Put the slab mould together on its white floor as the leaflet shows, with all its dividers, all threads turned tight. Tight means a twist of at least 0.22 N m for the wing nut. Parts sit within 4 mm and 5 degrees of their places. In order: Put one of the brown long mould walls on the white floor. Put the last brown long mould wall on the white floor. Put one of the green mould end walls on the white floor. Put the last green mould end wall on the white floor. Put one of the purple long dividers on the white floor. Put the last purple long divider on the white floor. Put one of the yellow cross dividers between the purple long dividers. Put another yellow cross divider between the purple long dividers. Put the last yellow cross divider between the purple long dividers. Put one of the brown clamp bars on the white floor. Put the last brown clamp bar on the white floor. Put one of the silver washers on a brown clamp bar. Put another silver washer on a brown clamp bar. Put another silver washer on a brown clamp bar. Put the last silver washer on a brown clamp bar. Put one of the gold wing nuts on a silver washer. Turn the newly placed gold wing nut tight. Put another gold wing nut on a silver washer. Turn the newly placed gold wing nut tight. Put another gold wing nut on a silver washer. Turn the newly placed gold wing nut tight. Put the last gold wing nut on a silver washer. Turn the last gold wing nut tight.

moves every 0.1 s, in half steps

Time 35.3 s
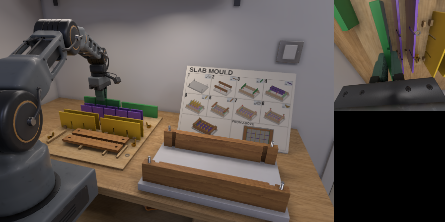C523 R426590494500600500471500404011e424517414

R508402490500496500500
R518412475500488500500
R538442452500478500500
R553472433500468500500
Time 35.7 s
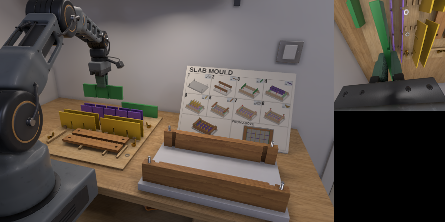C523 R431575487500600500482500402011e426505407

R562490422500464500500
R562496422500464500500
R562500422500462500500
R563500421497462500500
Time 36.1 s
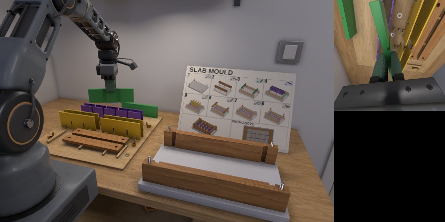C523 R444574470499600501510501400011e431491395

R562498422497464500500
R562498422500464500500
R563498421500462500500
R562498422499462499500
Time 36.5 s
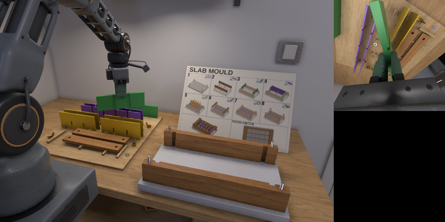C523 R457574454499600501536501407011e436483385

R563498424499462499500
R562498422500462500500
R562498422500462500500
R562500422499464499500
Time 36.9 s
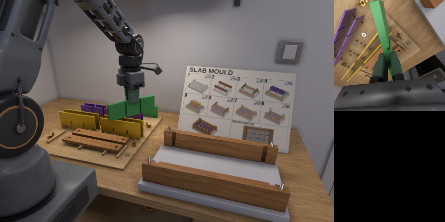C523 R470574437499600501560501420011e439478375

R562500422499464499500
R562498422500462500500
R563498421500462500500
R562498422499462499500
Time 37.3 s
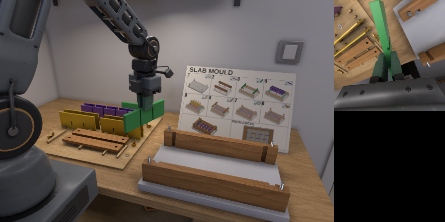C523 R484574421499600501579501439011e442475367

R563498424499462499500
R562500425499462499500
R560502426499464499500
R554506432499468499500
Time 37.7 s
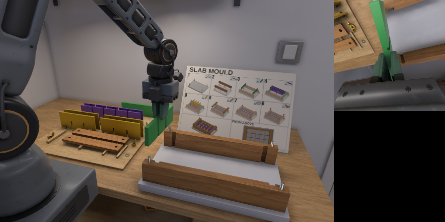C523 R496574405500600501593501463011e445474361

R536522454500478500500
R518538478499490501500
R506532495
R501512501499498499500
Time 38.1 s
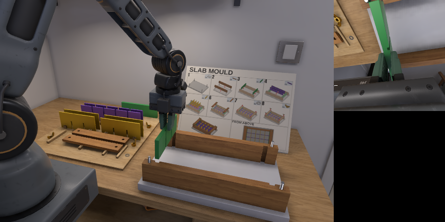C523 R500580400499600500595501470011e449476361

R500500500
hold
hold
R499506501
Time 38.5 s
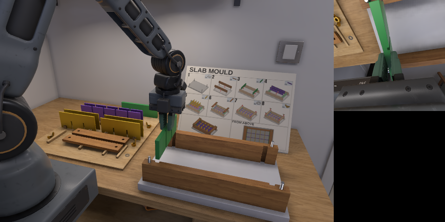C523 R500580400500600500595500470011e449476361

R497514503
R499518501500500503500
R500520500
R500530500
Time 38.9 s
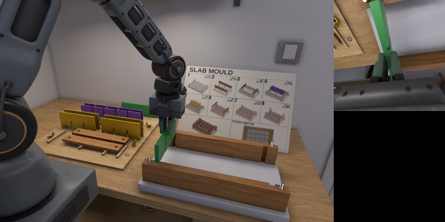C523 R500585401499600500595501470011e451477363

R500544500
R500550500
R500548500
R500538500
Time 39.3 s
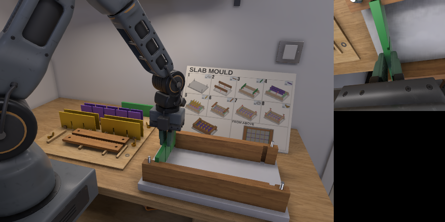C523 R500595401499600500595501470011e456481367

R500526500
R500512500
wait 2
R500500500500500500513
hold
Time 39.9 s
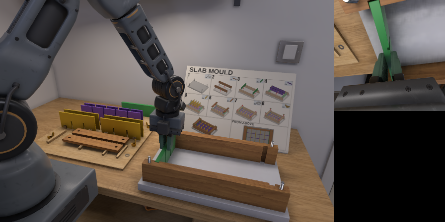C523 R500597401499600500595501470011e458482368

hold
hold
hold
hold
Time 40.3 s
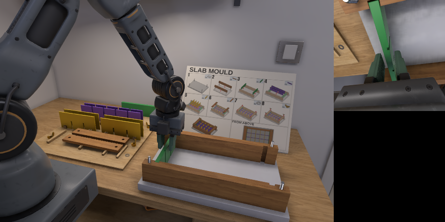C523 R500597401499600500595501470024e458482368

R500496500
R499474501
R497454506500504500505
R489452532500516500500
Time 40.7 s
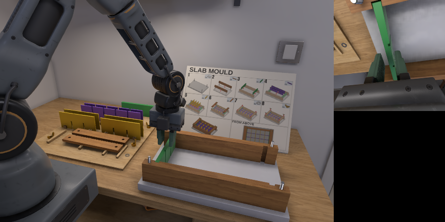C523 R500594401499600500595501470024e456480366

R480466559500528503500
R476482578501534504500
R472494582503536503500
R472500582503538503500
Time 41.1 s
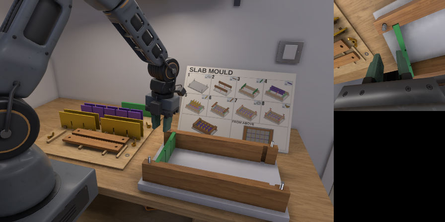C523 R495588415497600501586503449029e453481371

R473500584504538504500
R473500584504538504500
R472500582504538504500
R473498584504538502500
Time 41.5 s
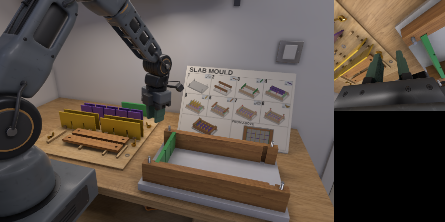C523 R490588431495600504570506429029e452485379

R475498582504536502500
R473500581504536502500
R475500582506538503500
R473498584506538503500
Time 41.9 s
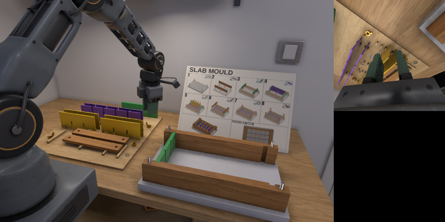C523 R483587451495600508546509411029e450490387

R475498582504538502500
R475500582506538500500
R475500582506538500500
R473498581504536502500
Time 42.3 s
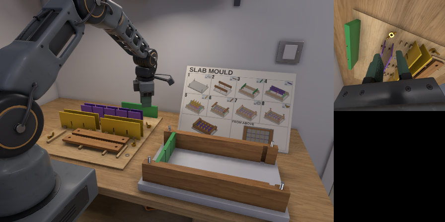C523 R478587468497599512519512403029e448496396

R475498582506536500500
R475500582506538500500
R475500582506538500500
R475500582504538499500
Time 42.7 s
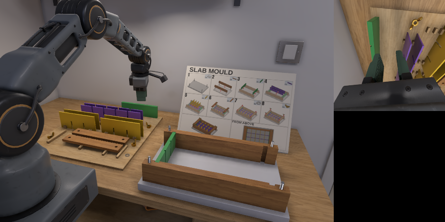C523 R472587486501599515492515402029e446507404

R476500578504536499500
R480506564504530499500
R486512547504522499500
R494510527
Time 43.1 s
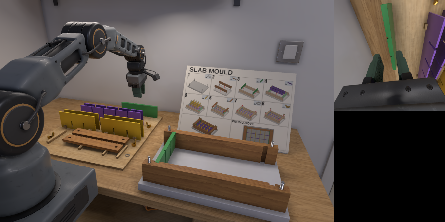C523 R468588499505598517471518406029e443520412

R498504510
R500500500500500500500
hold
hold
